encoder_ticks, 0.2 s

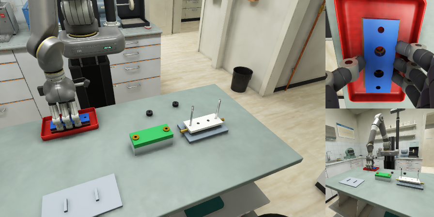R joints 7 28 -12 133 13 21 -40, 430 -117 35, 3 0 -100, 100 0 3, 45, tips 0 -35 175, 30 32 178, 0 33 177, -30 33 178. Torso joints 837. Base. Camera 1121 -7 545, -74 30 -60, 36 93 2
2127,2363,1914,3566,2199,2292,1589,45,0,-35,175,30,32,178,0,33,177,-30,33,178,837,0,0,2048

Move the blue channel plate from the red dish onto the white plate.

2114,2345,1902,3568,2184,2311,1595,30,0,-18,171,30,22,176,0,24,175,-30,24,176,837,0,0,2048
